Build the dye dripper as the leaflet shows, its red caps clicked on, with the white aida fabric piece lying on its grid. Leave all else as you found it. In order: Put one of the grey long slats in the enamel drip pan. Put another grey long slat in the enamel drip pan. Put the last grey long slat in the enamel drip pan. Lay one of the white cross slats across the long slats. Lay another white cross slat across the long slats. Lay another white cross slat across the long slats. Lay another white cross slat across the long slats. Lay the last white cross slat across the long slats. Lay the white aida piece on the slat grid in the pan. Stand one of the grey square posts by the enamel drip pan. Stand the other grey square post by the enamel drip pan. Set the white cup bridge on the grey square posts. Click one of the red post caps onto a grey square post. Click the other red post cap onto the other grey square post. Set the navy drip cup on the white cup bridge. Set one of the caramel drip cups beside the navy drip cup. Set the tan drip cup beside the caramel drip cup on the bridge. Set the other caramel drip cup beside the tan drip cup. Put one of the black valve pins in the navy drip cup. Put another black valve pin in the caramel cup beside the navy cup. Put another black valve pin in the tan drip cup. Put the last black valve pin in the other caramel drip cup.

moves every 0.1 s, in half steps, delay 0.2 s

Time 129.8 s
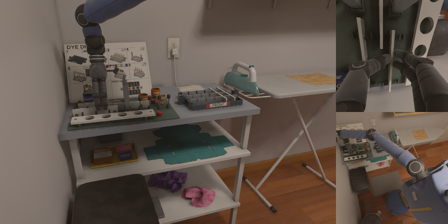C523 R428589478505598479525479406004t500485677i515512678m485512678e517459453

Rt500516493i500488495m500488495
R508490496
R508480496
R508464498
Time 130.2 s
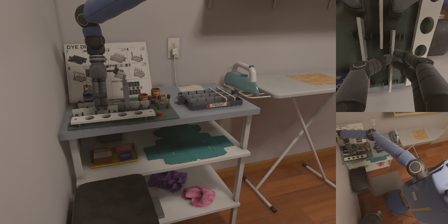C523 R428589478505598479525479406001t500488676i515512678m485512678e517460453

R510446497
R514428499498504500500
R518412499498506500500
R524400503500506498500
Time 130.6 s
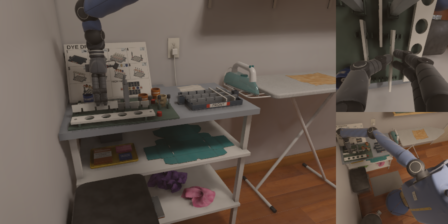C523 R428582478505598479525479406001t500489676i515512678m485512678e521455457

R524392505500506498500
R528392504498508500500
R537398508498512498500
R557418515498520498500
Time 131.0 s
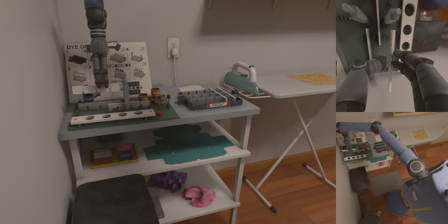C523 R432561479504598479521479405001t500489676i515512678m485512678e530445466

R583452523500528496500
R604478530500534496500
R608490532498536498500
R608496532500538498500e600472540
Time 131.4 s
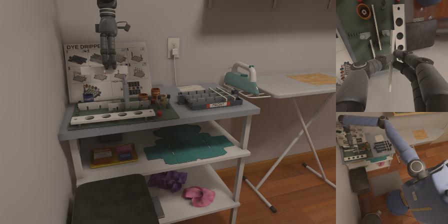C523 R444545483501598479507479402001t500489676i515512678m485512678e548436476

R608496530500538498500e604474534
R612502530500540498500e608474530
R614506533500538498500
R608514532500536498500
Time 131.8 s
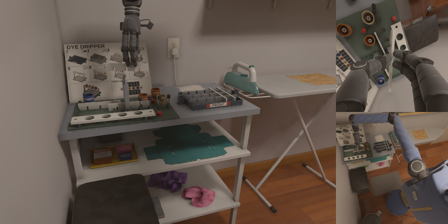C523 R465544489497598481480480404001t500489676i515512678m485512678e572428485

R604528530500536498500
R602536528500534498500e577494508
R600538528502534500500e578502505
R598536528502534500500e576506504
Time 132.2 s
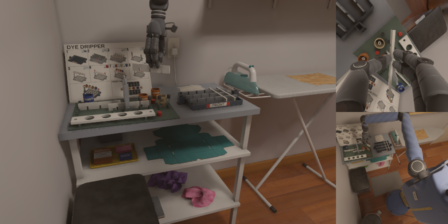C523 R488549496493598483453482413001t500489676i515512678m485512678e595422489

R598536528502534500500e574508502
R598538526502534500500e568508498
R600538526502534498500e566510496
R598538526504534498500e570514496
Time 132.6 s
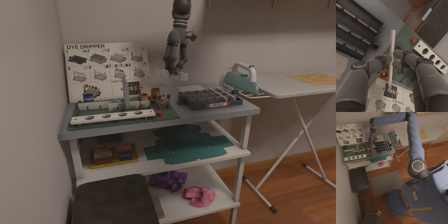C523 R509557503490599486433483428001t500489676i515512678m485512678e614422490

R596538527504534500500e570514494
R594538525504532500500e562516490
R590538525504530500500e558522491
R579534521504528500500e550522491
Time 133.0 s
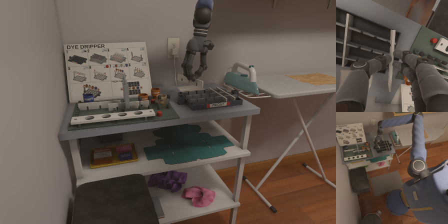C523 R530567510488599491416485448001t500489676i515512678m485512678e632424488

R565530516502524498500e534518494
R547530509502516498500
R526520506502510500500
R514512503502506500500
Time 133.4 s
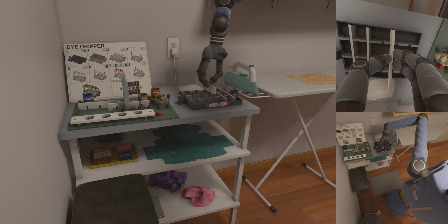C523 R548575515487599496407486466001t500489676i515512678m485512678e644427486

hold
hold
hold
R500498498
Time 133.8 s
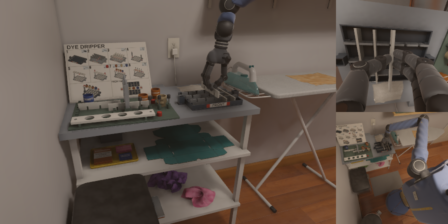C523 R552579516487599498405487471001t500489676i515512678m485512678e647429485

R500502498
R500504498
R498504500500502502500
R498504500
R500506498
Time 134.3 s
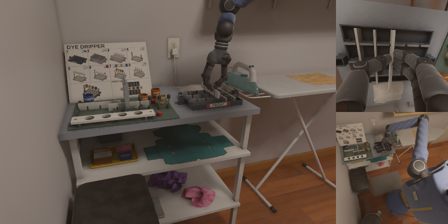C523 R552580516487599497405487470001t500489676i515512678m485512678e647429485

R500508496
R498508496
R498508496
R500508496
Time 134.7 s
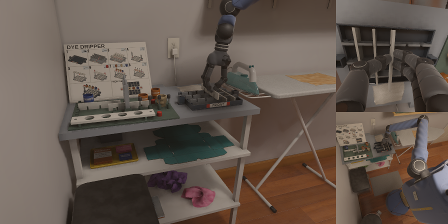C523 R552582517486599497405486471001t500489676i515512678m485512678e647430485

R500506498
R500506498
R500508496
R500508496
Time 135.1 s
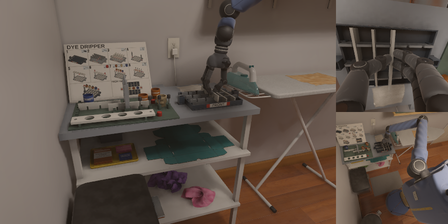C523 R552584516486599497405486471001t500489676i515512678m485512678e646432486

R500508498
R500508498
R500506498
hold
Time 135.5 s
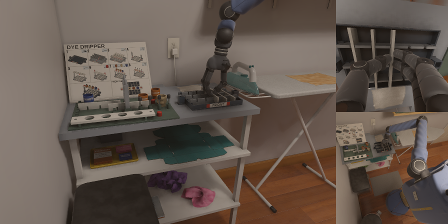C523 R552586516486599497405486471001t500489676i515511678m485512678e645433486

hold
R498496496
hold
hold
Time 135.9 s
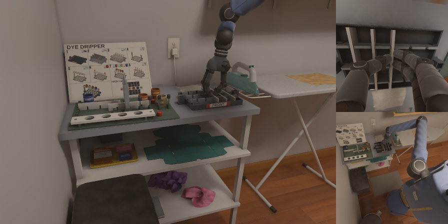C523 R552587517486599497405486471001t500489676i515511678m485512678e645433486

Rt500511495i500490496m500490496
Rt500504499i500497499m500497499
Rt500499500i500501500m500501500
Rt500498500i500502500m500502500
Rt500497500i500503500m500503500
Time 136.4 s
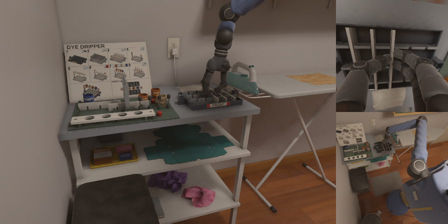C523 R552587516486599498405486471001t500488677i515512678m485512678e645433486

Ri500503500m500503500
Rt500498500
Rt500497500
Ri500501500
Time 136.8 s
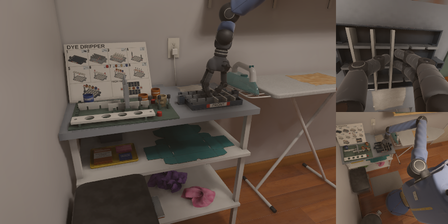C523 R552587516486599498405486471008t500484677i515515678m485516678e645433486

hold
Ri500501500
hold
R498494496
R494478496500498500500
R488460495500494500500e494490502
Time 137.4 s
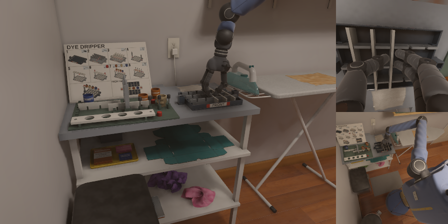C523 R552587516486599498405486471012t500482677i515517678m485516678e645433486

R469450492500488500500m500501500e478484505
R449446489500482500500e454484509
R423452484500474498500e429484516
R405458481500468498500e409488517
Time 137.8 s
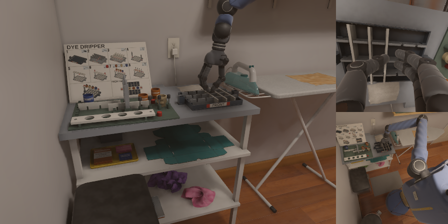C523 R547579516486599497407485465012t500482677i515517678m485516678e645430486

R395462480498464498500e393490516
R395470478498464500500e393500512
R395468480500464500500e398496510
R395466480500462500500e390496506
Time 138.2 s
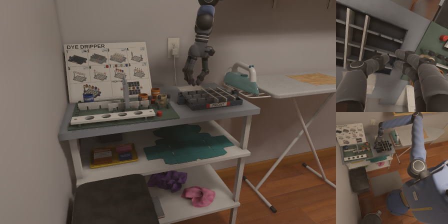C523 R527571512488599493418486444012t500482677i515517678m485517678e629426489

R397468478500462500500e392502502
R397468478500464500500e394508498
R397468480500464500500e391510494
R397468480500464500500e385514489
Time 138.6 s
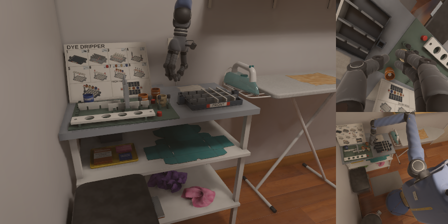C523 R505564508490599489437486423012t500482677i515517678m485517678e609425490

R397468480500464500500e385516485
R397468480500464500500e385520481
R397468478500464500500e384526477
R397468478500464500500
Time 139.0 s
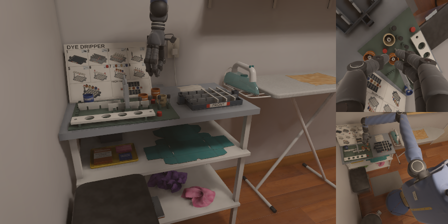C523 R482558504494599486461485409012t500482677i515517678m485517678e588426489

R399470480500464500500
R399474478500464502500
R399490478502464502500
R403512480502464500500
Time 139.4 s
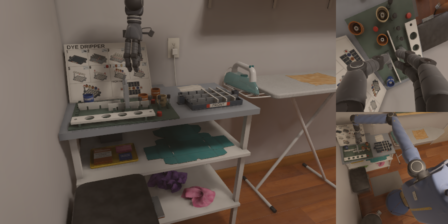C523 R459552500497599484487484402012t500482677i515517678m485517678e565431483

R419546483502470500500e363554426
R435574488502476500500e375554421
R449584491502482502500e387564418
R452582493502482502500e384568405
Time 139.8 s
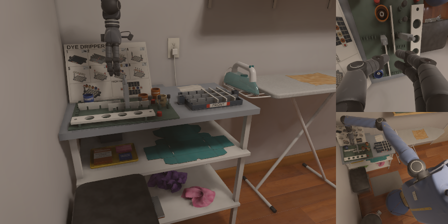C523 R439558497501599483511483402012t500482677i515517678m485517678e539441471

R463578490502486502500e390572400
R473560492502490502500e412568407
R490540497502494502500e433554424
R496522496504496502500
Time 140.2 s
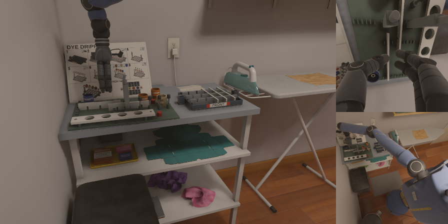C523 R429576495503598482522482404012t500482677i515517678m485517678e519452456

R504508498504498502500
hold
hold
hold
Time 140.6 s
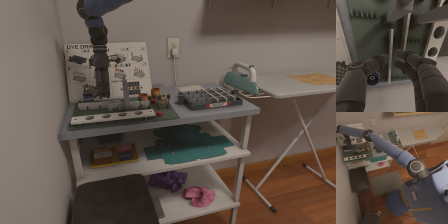C523 R427581495503599484525484405012t500482677i515517678m485517678e511458448

R514506491
R518514491
R516516491
R512514493
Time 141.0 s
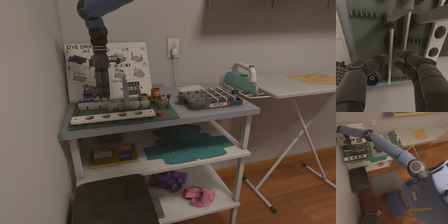C523 R427582495503599484525484405012t500482677i515517678m485517678e512458448

R510516493
R510518493
R510516491500500500500
R512508493
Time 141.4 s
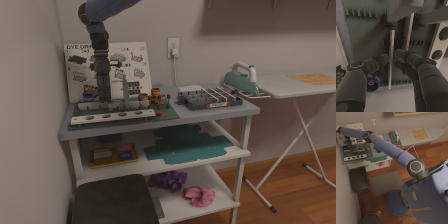C523 R427587495503599484525484405012t500482677i515517678m485517678e511461447

hold
hold
hold
hold
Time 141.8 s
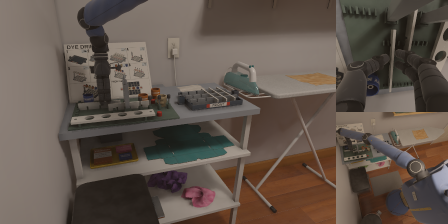C523 R427589495503599484525484405012t500482677i515517678m485517678e508464443

Rt500505500i500496500m500496500
Rt500506500i500495500m500495500
Ri500495500m500495500
Rt500506500i500495500m500495500
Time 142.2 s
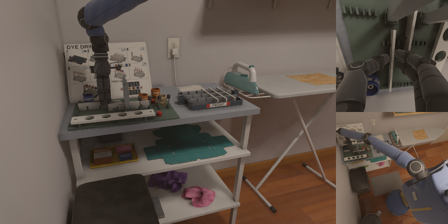C523 R427589495503599484525484405008t500484677i515515678m485516678e508464443

Rt500502500i500499500m500499500
Rt500509496i500494497m500494497
R514496491t500517491i500487494m500487494
Rt500522488i500483492m500483492
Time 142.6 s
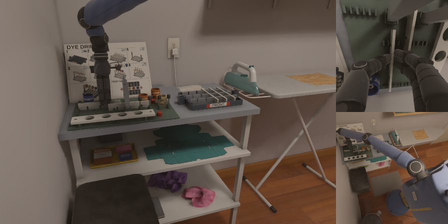C523 R427589495503599484525484405003t500487678i515513679m485513679e508464443

hold
Ri500483492m500482492
R512494491
R512484491
R514472491
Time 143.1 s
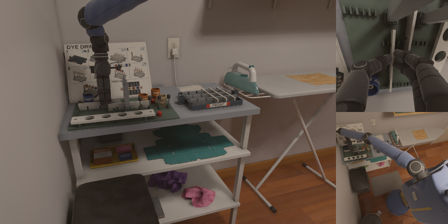C523 R427589495503599484525484405000t500489676i515512678m485512678e509464444

R518454493e496496500
R520438495500502500500e505486510
R522422493498504498500e519462525
R526408493498504498500e526452533
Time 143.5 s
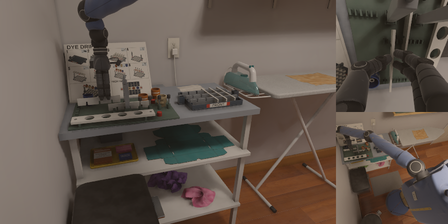C523 R427582495503599484525484404000t500489676i515512677m485512678e512460447

R524396495498506500500e526456531
R526390499498506500500e523462523
R532396498498510498500e523468523
R542406502498516496500
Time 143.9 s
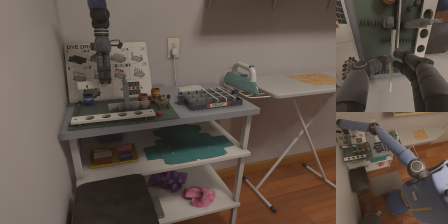C523 R431562495502599485521485404000t500489676i515512677m485512678e524447461

R564436506500524498500
R587468511500532498500
R605486516498538498500
R607492516498540498500
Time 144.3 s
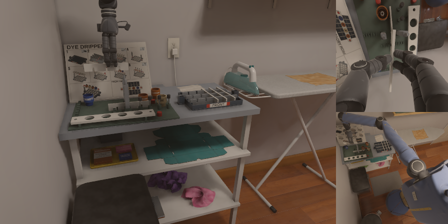C523 R441546497501599485507485401000t500489676i515512677m485512678e540438472

R609500518498542498500
R607506516498542498500
R607518516500540498500e594486527
R605530516500538498500e587496521
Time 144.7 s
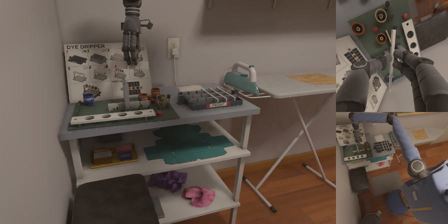C523 R464545500497599486477486404000t500489676i515512677m485512678e566431484

R603536516500540498500
R603538516500540498500
R601538514500538500500
R601538514502538500500e581504507
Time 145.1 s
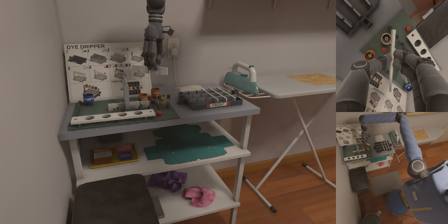C523 R486552504495599488450487415000t500489676i515512677m485512678e588428489

R601536514502538500500e576512504
R601538514502538500500e576512502
R601538514502538500500e574506500
R599538512502536500500e568512496
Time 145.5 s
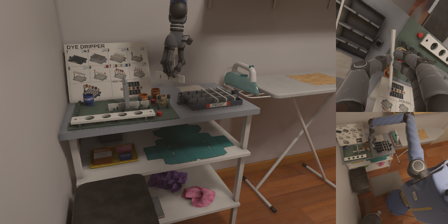C523 R507562507492599491427489433000t500489676i515512677m485512678e608427490

R595538513504536498500e566516496
R591538513504534498500e562520494
R577534510502530500500
R560532507502524500500
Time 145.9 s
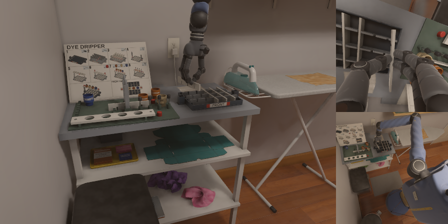C523 R528570511491600496411490455000t500489676i515512677m485512678e626429489

R540524504502516500500
R524520501502510500500
R510510499
R504500498
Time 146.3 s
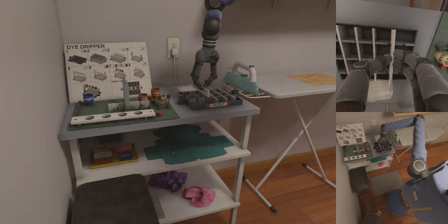C523 R540578513491600499405491470000t500489676i515512677m485512678e636431488

hold
hold
hold
R500500498
R500504498
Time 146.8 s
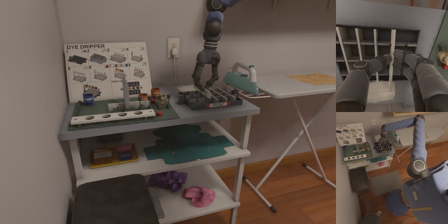C523 R541579513491600499405491471000t500489676i515512677m485512678e637432488

R500504500
R500504500498500500500
R500506498
R500506496
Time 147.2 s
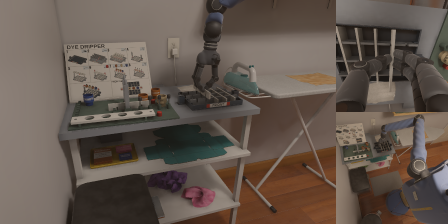C523 R541580513491600499405491471000t500489676i515512677m485512678e637432488

R500506496
R500508498
R500508498e488518503
R500508496
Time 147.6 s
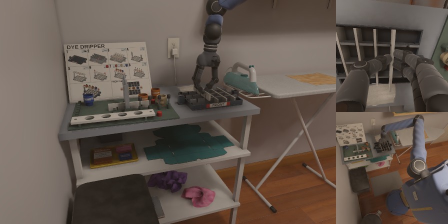C523 R541582513491600498405491471000t500489676i515512677m485512678e636433488

R500508496
R500508496
R500506498
R498506498
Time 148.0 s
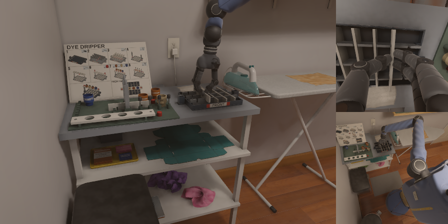C523 R541584513491600498405491471000t500489676i515512677m485512678e636435488

R498506496
R500508496
hold
hold
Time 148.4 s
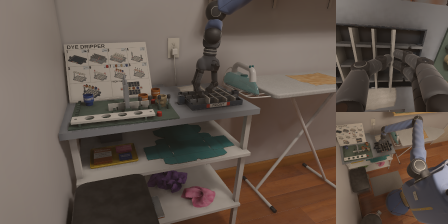C523 R541586513491600498405491471000t500489676i515512677m485512678e635436488

hold
Rt500513494i500490496m500489495
Rt500502499i500498499m500498499
Rt500499500i500501500m500501500
Rt500498500i500502500m500502500
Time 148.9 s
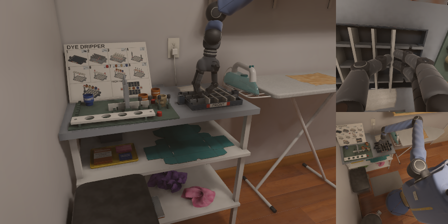C523 R541587513491600498405491471000t500489676i515512678m485512678e635436488

Rt500497500i500503500m500503500
Rt500497500i500503500m500503500
Rm500503500
Rt500497500i500501500m500501500
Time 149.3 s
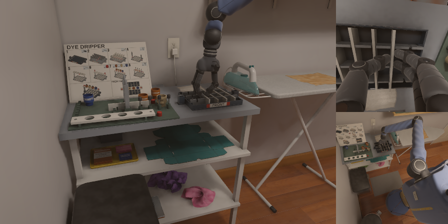C523 R541587513491600498405491471006t500486677i515515678m485515678e635436488

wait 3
Ri500501500
R498490496
R492474496500498500500
R482458493500492500500
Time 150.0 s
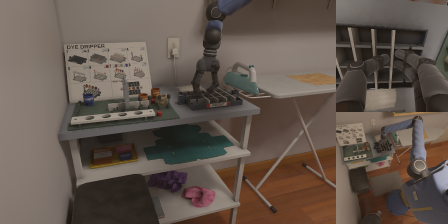C523 R541587513491600498405491471011t500482677i515516678m485516678e635436488

R463448486500484500500
R443448481498476498500e450488509
R419454479496468498500
R405460477496462498500
